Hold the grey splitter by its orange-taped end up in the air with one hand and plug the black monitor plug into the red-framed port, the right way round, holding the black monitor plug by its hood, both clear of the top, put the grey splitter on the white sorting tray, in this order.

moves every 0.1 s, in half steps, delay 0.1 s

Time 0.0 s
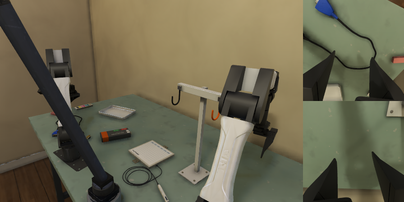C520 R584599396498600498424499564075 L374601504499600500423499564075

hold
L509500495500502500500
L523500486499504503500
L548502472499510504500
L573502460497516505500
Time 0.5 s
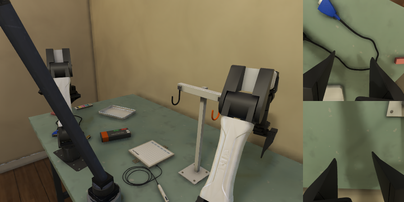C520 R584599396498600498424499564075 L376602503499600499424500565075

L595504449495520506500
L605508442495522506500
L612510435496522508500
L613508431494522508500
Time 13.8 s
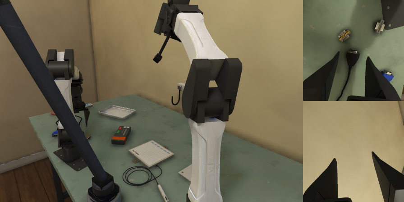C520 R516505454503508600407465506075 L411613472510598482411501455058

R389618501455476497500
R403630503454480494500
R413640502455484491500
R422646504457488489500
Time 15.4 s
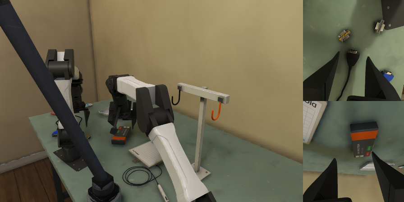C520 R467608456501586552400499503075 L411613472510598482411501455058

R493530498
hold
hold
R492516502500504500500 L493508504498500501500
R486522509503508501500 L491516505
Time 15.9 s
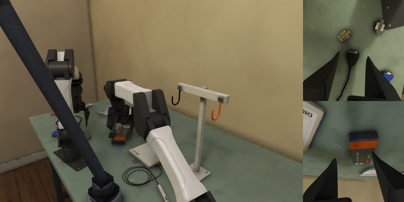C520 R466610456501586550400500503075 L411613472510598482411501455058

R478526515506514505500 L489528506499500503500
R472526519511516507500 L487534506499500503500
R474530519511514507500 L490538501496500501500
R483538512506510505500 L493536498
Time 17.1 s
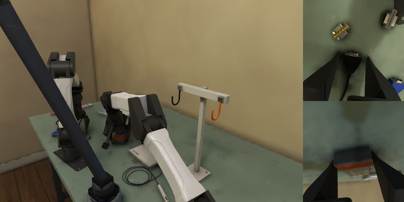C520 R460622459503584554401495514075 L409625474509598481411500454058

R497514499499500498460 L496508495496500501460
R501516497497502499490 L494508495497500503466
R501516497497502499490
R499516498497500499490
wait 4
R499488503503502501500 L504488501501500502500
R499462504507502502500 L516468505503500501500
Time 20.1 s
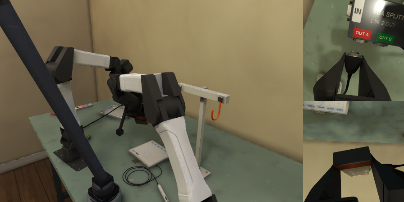C520 R492592454549558565416510554062 L488585482549586513458537417033

hold
hold
L511494488500500494500
L517492476497500490500
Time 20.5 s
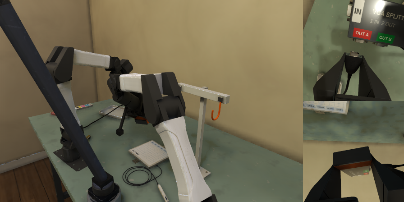C520 R492592454549558565416510554062 L489585482549586513458537417033

L519490479
L516488491503498495500
L514490498
L514494498503500497500
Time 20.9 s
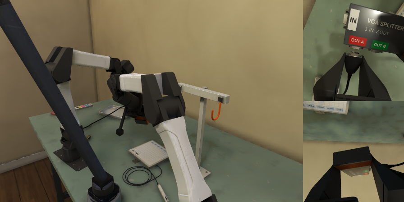C520 R492592454549558565416510554062 L491585479551585512459536416033

L510498499
L510500499500500500500
L512498498
R507454510 L512498498
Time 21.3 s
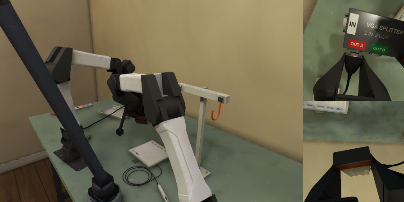C520 R493592454549558565416510554062 L492585479551585512459537416033

R506454511515504502500 L512498498
L510498499
hold
hold
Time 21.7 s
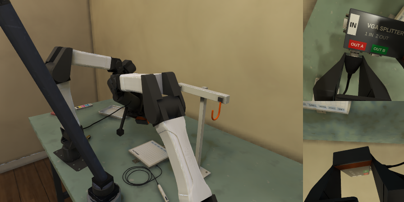C520 R493592454549558565416511554062 L493585478551585512459536416033

R480456517518498509500 L519488488498506492500
R454460521518490517500 L530478476495512485500
R420464525519480526500 L543464457490520476500
R381466529520470536500 L556450438486528469500
R344468532520458544500 L567434420481536460500
R307468533521446554500 L578420400478544450500
R269466533522434562500 L586402381473554441500
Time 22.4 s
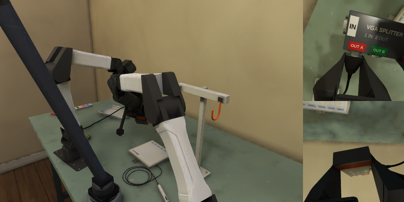C520 R490592454547559566415509552062 L494584478552585511459536416033

R231464530524424570500 L593384362468562432500
R193458525525410578500 L599366341464572425500
R164454520524402585500 L602352323460578418500
R160452519525400586500 L601350321459578416500
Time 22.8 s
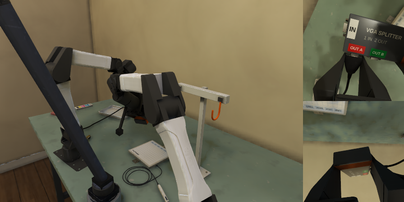C520 R488592454544560567413508549062 L494584477553584510458536417033

R181452519526408582500 L598356331462574420500
R271460526524438562500 L579396377473554439500
R375466529522470537500 L556440430484530463500
R476456518520500510500 L518478478496508489500
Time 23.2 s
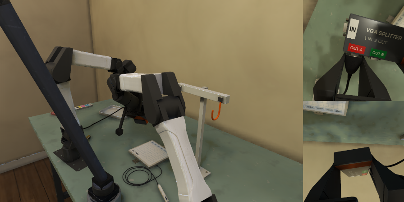C520 R489592454544560566414509549062 L494584477553584510458536417033

R553446508518520492500 L484504516507490508500
L486502517504492505500
R522452516516508503500 L500494506501498497500
R514454517516506505500 L504492499499502496500
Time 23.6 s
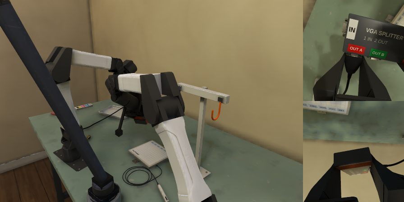C520 R492592453549558565416512553062 L493585478550586512459536416033

R514452517
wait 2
L504492501501500496519
hold
R514454517 L503494501
hold
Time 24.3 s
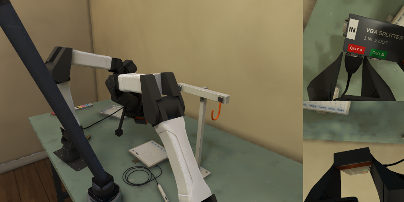C520 R492592453549558565416512554062 L494585478551585513459537416052

L499492498
L488478495499502496500
L478458496500502494500
L481434512497502482500
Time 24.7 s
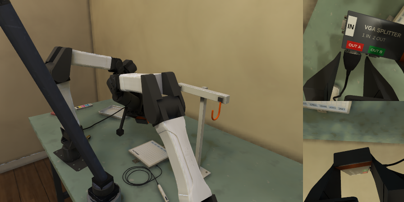C520 R493592454550558564417511554062 L493584478551585512459536416052

R502456514514502504500 L497416530493502471500
R496466514509496508500 L517404547491502457500
R483474518502488512500 L530404556491502451523
R460480525493474519500 L530428547493502458500
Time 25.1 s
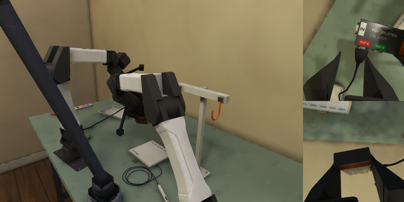C520 R492593454547561564415512551062 L493568483568573508466540415052

R437484534486460523500 L521452533495502472500
R416506539483452526500 L510474518
R408532540483450526500
R418560534486458521500 L502492508
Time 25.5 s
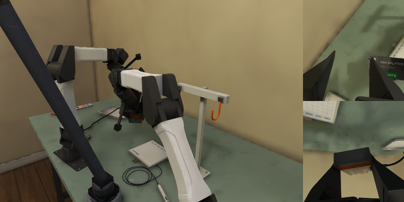C520 R481593457523573564404504529062 L496560488579562505472543414075

R434574531493468517500
R455574529500480513500
R467566529506486511500
R481554525
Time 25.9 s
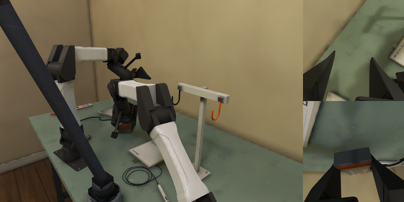C520 R468612460499582557400495505062 L496560489579561505472543414075

R490546520
R498540513504500501500
R500534508
R499518511504500501500
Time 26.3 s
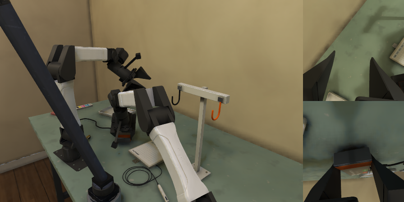C520 R467622460497583556400495503062 L496560489579561505472543414075

hold
hold
R499512511503500501513
hold
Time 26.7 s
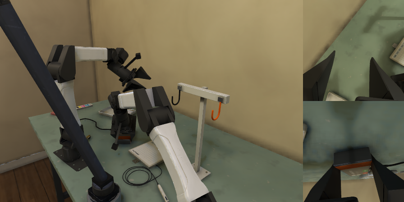C520 R467622460497582557400494503062 L496560489579561505472543414075

hold
hold
R500508508
R501482504503500501500
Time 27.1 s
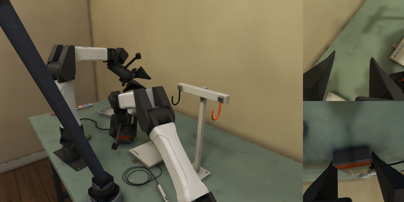C520 R466622461497582558400494503075 L496560489579561505472543414075

R501450497505498503500
R507416483
R513386469506496505500 L501498504
R518366457511492507500 L495508497504504505500
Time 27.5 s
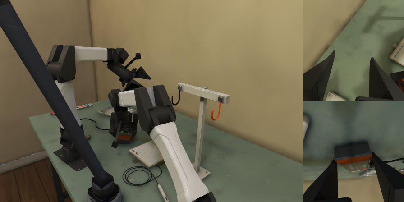C520 R467617459496582558400494502075 L496560489579561505472543414075

R517360448514488510500 L488520489509510516500
R522364443514488510500 L478538476520520529500
R522372436512486511500 L470548463529528539500
R523376434511486509500 L462558451533534546500
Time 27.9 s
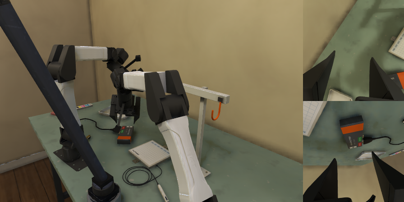C520 R470591451488576564401488496075 L494563486573568504462545419075

R521370433511486509500 L456562447535538550500
R523366434513488508500 L452562448533542551500
R525362433514488510500 L452562448530546549500
R521362435516486510500 L452566448528546548500
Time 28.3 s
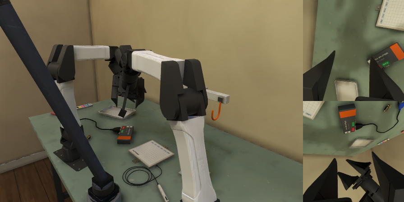C520 R474568440478570568402482487075 L486576477548587506430543443075

R520368437516486510500 L452572448526548549500
R518394450513490507500 L451584450525546547500
R512428465510494505500 L449596451524544543500
R508460479 L449604451522540537500
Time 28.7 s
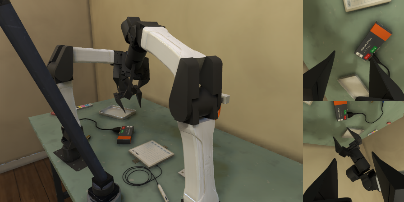C520 R478544429469562572405478477075 L476593467518597513405521478075

L455602456518536530500
L466578467513526521500
L478554476509516514500
L489526487
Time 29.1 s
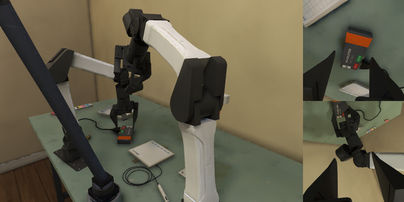C520 R478542428468561573405478477075 L469609460504598520400504499075

L496510493503504503500
hold
L497500499
L498504501
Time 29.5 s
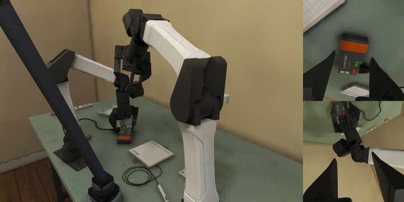C520 R478542428468561573405478477075 L468613458501598521400501502075

L496520501498500501500
L497536503494498502500
L497548503
L497552503
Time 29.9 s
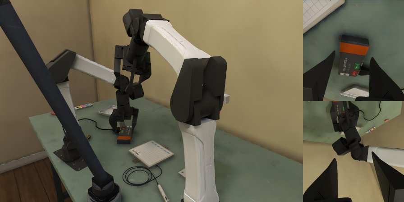C520 R478542428468561573405478477075 L468616458501598520400501501075

L494546502498500501500
L496538501
hold
L497512499
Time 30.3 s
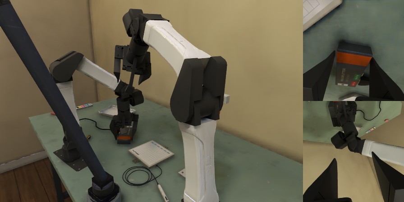C520 R478542428468561573405478477075 L468624459501598519400501501075

hold
L495508497498500501460
L495508497496500501460
L497506497499502503460
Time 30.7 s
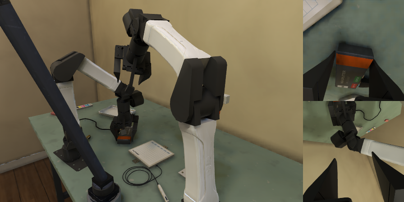C520 R478542428468561573405478477075 L468624459501598520400501500064

L495506497499502503490
L495506497499502503490
L497506497497502503490
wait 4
L501480504501500497500
L506454513503500495500
L507430536503496497500
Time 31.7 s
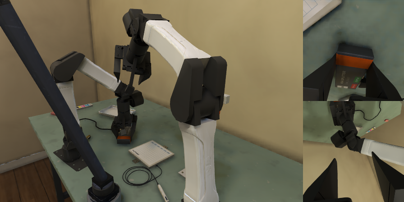C520 R478542428468561573405478477075 L467622459501598519400501500062

L510418566503490497500
L510424598503480497500
L505444616504476499500
L497462629502472499500
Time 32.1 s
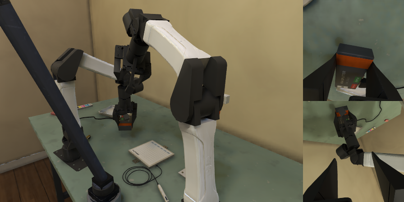C520 R478542428468561573405478477075 L469610472500598519400502491062

L495472636502468499500
L491478643503464501500
L489482644505462503500
L481484640505460503500
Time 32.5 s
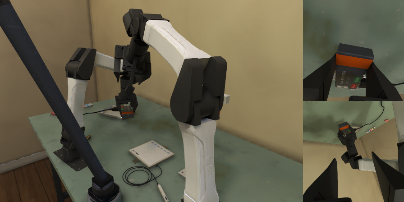C520 R478542428468561573405478477075 L468606497496598518404501471062

L473488641505456503500
L463500637503450503500
L458512626504448505500
L456524614504450505500
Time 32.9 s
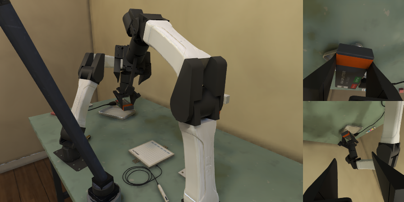C520 R478542428468561573405478477075 L463607525489598517419501441062

L455530598503454503500
L461530571501464504500
L469526548501476504500
L479514527503486503500
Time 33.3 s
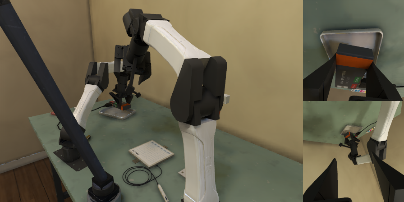C520 R478542428468561573405478477075 L458613538485598513434500425062

hold
hold
hold
L495506512501498504500
L497520516499496504500
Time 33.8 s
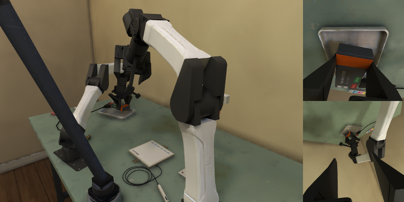C520 R478542428468561573405478477075 L456614540484598513437500422062

L497530516
L495530510
L494524506
L492518502
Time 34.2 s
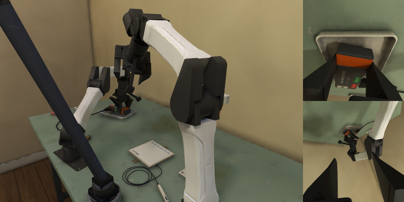C520 R478542428468561573405478477075 L457622541483598511438498422062

hold
hold
L493496504503498503513
L493496504
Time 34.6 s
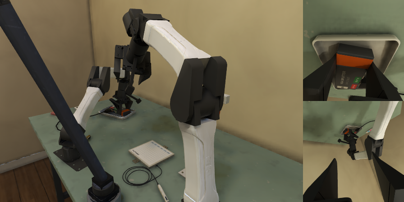C520 R478542428468561573405478477075 L457623541483598511437498422063

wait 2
L495492504
L495474506504498501500
L496450508508498500500
L498426507512498498500
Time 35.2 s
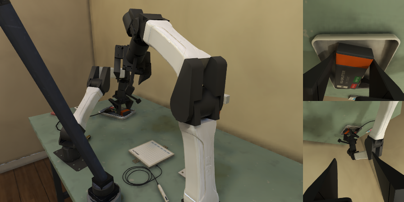C520 R478542428468561573405478477075 L456621541483598511438498422075

L495408506516498497500
L494396506521498493500
L496392508527498492500
L497412505523498493500
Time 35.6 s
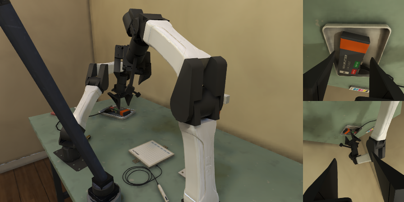C520 R478542428468561573405478477075 L456607542486597520438507422075

L497438503515498495500
L496470501
L496484501
hold
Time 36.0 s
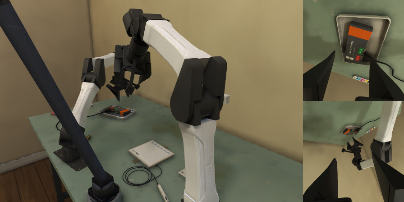C520 R478542428468561573405478477075 L457598542488596527438514423075

hold
hold
hold
hold
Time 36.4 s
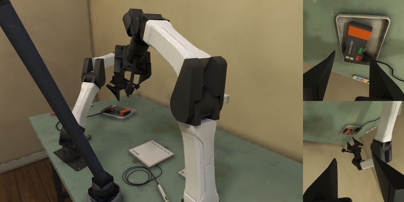C520 R478542428468561573405478477075 L456598542488596527438514423075

hold
hold
hold
hold
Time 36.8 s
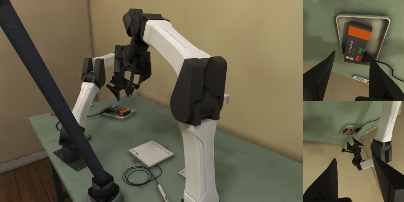C520 R478542428468561573405478477075 L456598542488596527438514423075

done
